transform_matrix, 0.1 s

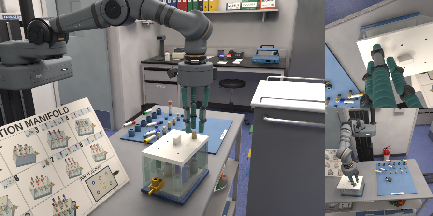R 726 18 178, 0 -1 -100, 39 -92 1, 29. Base. Camera 967 -757 509, -39 87 -31, 92 40 -3
matrix: 0.921 0.390 -0.002 0.726 0.390 -0.921 -0.007 0.018 -0.005 0.006 -1.000 0.178; gripper: 0.029
base: 0.000 0.000 0.000

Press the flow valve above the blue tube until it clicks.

matrix: 0.921 0.390 -0.001 0.727 0.390 -0.921 -0.006 0.019 -0.003 0.005 -1.000 0.166
